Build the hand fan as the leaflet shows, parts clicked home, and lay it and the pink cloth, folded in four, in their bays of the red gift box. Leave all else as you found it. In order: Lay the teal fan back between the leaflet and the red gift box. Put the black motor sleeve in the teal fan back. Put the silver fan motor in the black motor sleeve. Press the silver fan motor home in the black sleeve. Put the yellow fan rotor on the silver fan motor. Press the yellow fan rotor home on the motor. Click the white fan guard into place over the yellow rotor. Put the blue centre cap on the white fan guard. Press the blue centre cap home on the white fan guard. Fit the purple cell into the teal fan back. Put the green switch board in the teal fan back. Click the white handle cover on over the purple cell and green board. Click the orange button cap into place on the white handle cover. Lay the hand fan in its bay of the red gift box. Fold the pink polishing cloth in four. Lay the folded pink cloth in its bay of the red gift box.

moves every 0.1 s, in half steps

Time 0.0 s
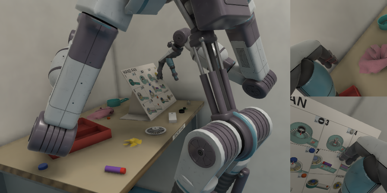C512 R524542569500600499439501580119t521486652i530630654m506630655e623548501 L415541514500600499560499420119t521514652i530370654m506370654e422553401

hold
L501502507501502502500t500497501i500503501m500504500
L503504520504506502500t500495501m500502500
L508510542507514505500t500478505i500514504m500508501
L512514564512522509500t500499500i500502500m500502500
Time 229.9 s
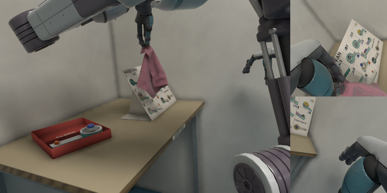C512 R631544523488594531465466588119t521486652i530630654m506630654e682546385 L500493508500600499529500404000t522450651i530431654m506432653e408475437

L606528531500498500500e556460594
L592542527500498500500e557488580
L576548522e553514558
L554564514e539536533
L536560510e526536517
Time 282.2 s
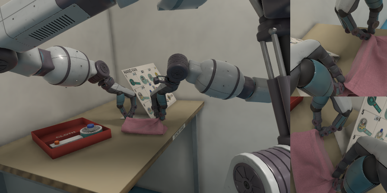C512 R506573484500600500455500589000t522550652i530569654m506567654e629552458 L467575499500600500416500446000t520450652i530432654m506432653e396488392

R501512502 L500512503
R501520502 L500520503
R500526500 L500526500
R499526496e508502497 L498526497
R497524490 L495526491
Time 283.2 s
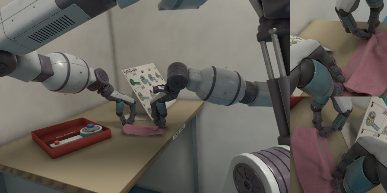C512 R504581481500600500455500589000t522550652i530569654m506567654e630553455 L466583496500600500416500446000t520450652i530432654m506432653e396491390

R499502498
hold
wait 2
Rt500503499i499496499m500501500 Lt502497499i500504499m500499501
Rt499495500i499504500m500508500 Lt501505500i500496500m500493501
Rt499485502i500512501m500515501 Lt501515501i500487500m500486501
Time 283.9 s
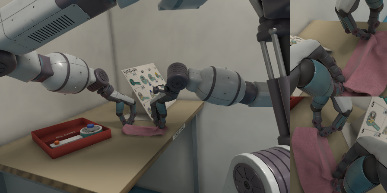C512 R504581480500600500455500589000t522550652i530569654m506567654e630554455 L466583496500600500416500446000t520450652i530432654m506432653e396490390

Rt499482502i500515501m500515501 Lt501518502i500484501m500485501
hold
Rm500504500
Lt500502500
hold
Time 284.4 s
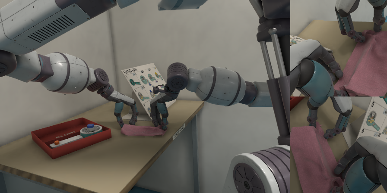C512 R504581480500600500455500589032t521532654i530584655m506584654e630554455 L466583496500600500416500446032t522468653i530416655m506415655e396490390

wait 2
R500496500 Lt500503500i500497500m500497500
R500488500
R500474500 L500496500
R501458502 L500490500
R507444509e494488522 L500478500
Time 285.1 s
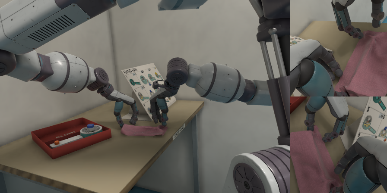C512 R505575481500600500455500589032t521532654i530584655m506584654e629553456 L466582496500600500416500446037t521471653i530413655m506412655e396490390

R514434522500502500500e498482530 L502464499
R527432537500504500500e506478533 L509452495500506500500
R537434550500504500500e516478533 L523448490500514500500
R545440561500506500500e524474534 L540454479500528500500
R552442569499508498500 L561462470500540500500
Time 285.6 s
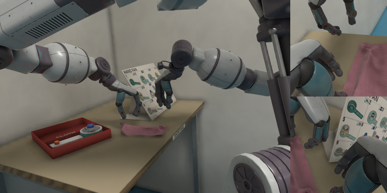C512 R513559492500600500458499591032t521532654i530584655m506584654e632548464 L472570493500600500410500457038t521471653i530413655m506412655e395487390

R550452567499506498500 L576474464500552500500e508510537
R547464563500506500500 L588484456498560501500
R538478552 L593492453497562500500
R528488539500504500500 L591498454497562500500
R516496520 L583506457497558500500
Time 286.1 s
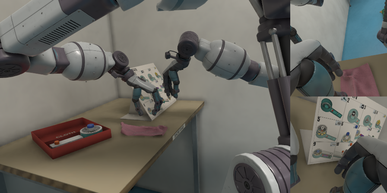C512 R522552504500600500462500592032t521532654i530584655m506584654e639543469 L491567483500600500400500502038t521471653i530413655m506412655e399492400

R506500508 L574512465500550500500
L557514473500538500500
L538512480497526500500
L521506488497516500500
L509504495
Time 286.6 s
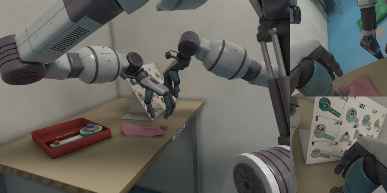C512 R523552505500600500462500593032t521532654i530584655m506584654e640542469 L504570477500600500406500533038t521471653i530413655m506412655e404499410

hold
hold
hold
L494506499t500503500i500497500m500498500
L490514497501500502500t500504500m500497500
L485526497e497496492
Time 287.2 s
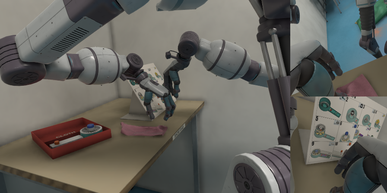C512 R523552505500600500462500593032t521532654i530584655m506584654e640542469 L503572476499600500406499533043t521474653i530410655m506410655e404499410

L482536496501500502500
L482544499
L488546497501500502500
L494540499
L500532500
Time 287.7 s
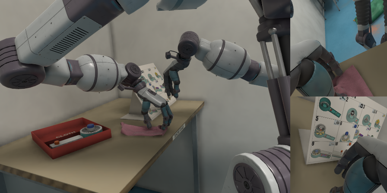C512 R523552505500600500462500593032t521532654i530584655m506584654e640542469 L500582476499600501406498533044t521475653i530410655m506410655e405501408

L502522499
L500514500
L498508501
Li499499500
hold
hold
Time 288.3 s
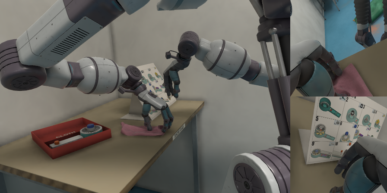C512 R523552505500600500462500593032t521532654i530584655m506584654e640542469 L500584476499600500406499533045t521475653i530410655m506410655e406503408

L500504503495498504500i500499500
L501504504487498505500
L501506504485500507500
R500500503 L500506503491500505500
hold
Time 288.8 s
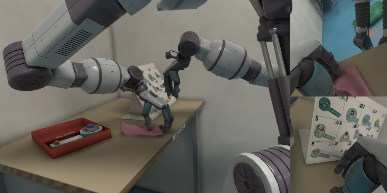C512 R523552506500600500462500593032t521532654i530584655m506584654e640542469 L500584476496600493406499533045t521475653i530409655m506410654e408504412

L493506501t501493499i500505499m500501500
L491506502t501486498i500509499m500503500
L490506503t501481496i500512497m500506499
L491504505t501485497i500510498m500507500
L491504505t501490498i500507499m500507500
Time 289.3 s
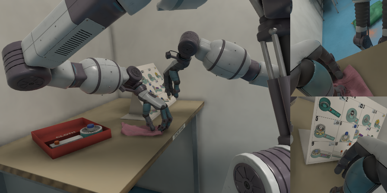C512 R523552506500600500462500593032t521532654i530584655m506584654e640542469 L499584476496600493405499533016t523456650i530423652m506416653e407504412

L490504503i500505500m500505500
L491506502t500495499i500505499m500505500
L491506502t500495499i500505499m500505500
L492504503i500504499
L490504503t500497500i500503500m500503501
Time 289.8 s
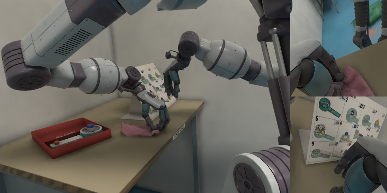C512 R523552505500600500462500593032t521532654i530584655m506584654e640542469 L498585477496600493405499533003t523449649i530429651m506423652e407503411

L490506503t500496500i500503500m500503501
L490506503t500496499i500504499m500503500
L491506502t500495499i500505499m500504500
L491506502
Lt500494498
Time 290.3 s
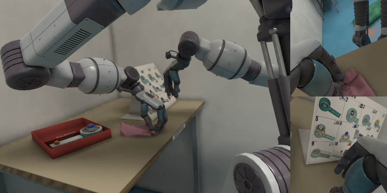C512 R523552505500600500462500593032t521532654i530584655m506584654e640542469 L496585477496600493405499533000t523448650i530430652m506427652e407503411

Li500506498m500503500
Lt500493498
hold
Li499507498
Lm500502500
Lm500503500
Lt500492497
Li500508498
hold
L498500501500500500500t500493498i500507498
L498498501t500494498i500506498
L498496501498500501500
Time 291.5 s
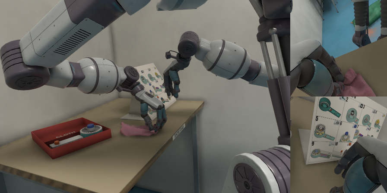C512 R523552506500600500462500593032t521532654i530584655m506584654e640542469 L496584477496600493405499533000t522448650i530431653m506430652e407503411

Lt500495498m500501500
L500496500t500496499i500505499
L500496500i500504499
L500494500
L501494502m500501500
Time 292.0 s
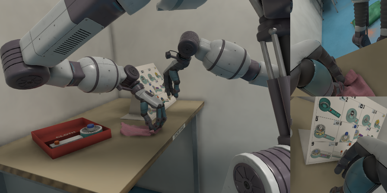C512 R523552506500600500462500593032t521532654i530584655m506584654e640542469 L496583477495600492405498533000t522448651i530433653m506430653e407502411

L500492503
L497484502
L492476503
L488468507
L483466508499500498500
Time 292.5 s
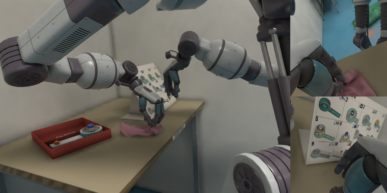C512 R523552506500600500462500593032t521532654i530584655m506584654e640542469 L494577479495600492405498533000t522447650i530433653m506431653e406500411

L482464509
L483466508499500498500
L489472506499500498500
L492482503
L497492502
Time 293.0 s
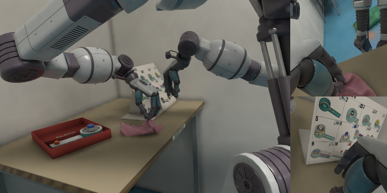C512 R523552506500600500462500593032t521532654i530584655m506584654e640542469 L491571480497600491405500533000t522447650i530433653m506431653e404497411

hold
hold
hold
L503506498
L508512497502500499500
L512520493
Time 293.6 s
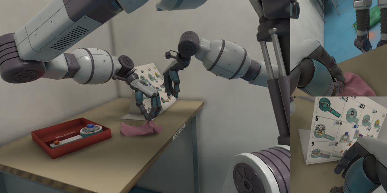C512 R523552506500600500462500593032t521532654i530584655m506584654e640542469 L492572480497600492405500532000t521447650i530433653m506431653e404498411

L517526492503500500500
L520530490503500500500
L520530490
L514524492
L509516495e501502502
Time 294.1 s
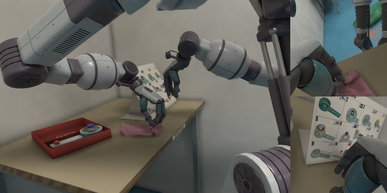C512 R523552506500600500462500593032t521532654i530584655m506584654e640542469 L496579478497600493405500533000t521447650i530433653m506431653e406501410

L504508499503500500500t501503501i500499500m500497501
Lt500512502i500491501m500492501
L499500498500500500500t500517503i500486502m500489502
Lt500515502m500491501
hold
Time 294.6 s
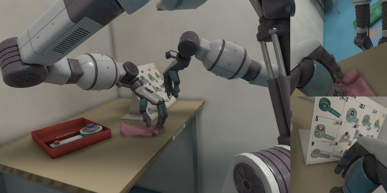C512 R523552506500600500462500593032t521532654i530584655m506584654e640542469 L496579477497600494405499533024t522464653i530419655m506419654e405501410

Li500498500
hold
L500502500
L500506500
L501512502
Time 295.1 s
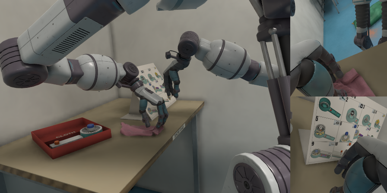C512 R523552506500600500462500593032t521532654i530584655m506584654e640542469 L496580478497600494405499532027t522466653i530418655m506418654e406501410

L501518502
L500522500
L500518500
L500512500
hold
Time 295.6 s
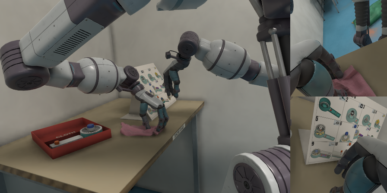C512 R523552506500600500462500593032t521532654i530584655m506584654e640542469 L496584478497600494405499533027t522466653i530418655m506419654e407503411

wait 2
L500504500m499499500
L500506500500500497500
hold
L499506498499500498500m500499501
Lt500497500i500502500m500502501
L497506500t500493499i500504499m500501500
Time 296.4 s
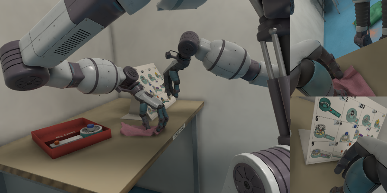C512 R523552505500600500462500593032t521532654i530584655m506584654e640542469 L496584478498600493405501532027t521466653i530419655m505419654e407503410

L496508501t501486497i500509498m501504499
L494508502t502481495i499512497m501506498
L494506502
L492504503t501491497i500506498m500504499
L492504503i500505499m500503500
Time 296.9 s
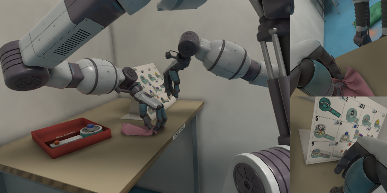C512 R523552506500600500462500593032t521532654i530584655m506584654e640542469 L495585478499600493405501533001t523449649i529430652m506425652e406503410

L494504502t500495499m500503500
L493506501t500494498i500506498m500503500
Lt500493498i500506498m500503500
Li500507498m500503500
hold
L497508500t501492498i500508498
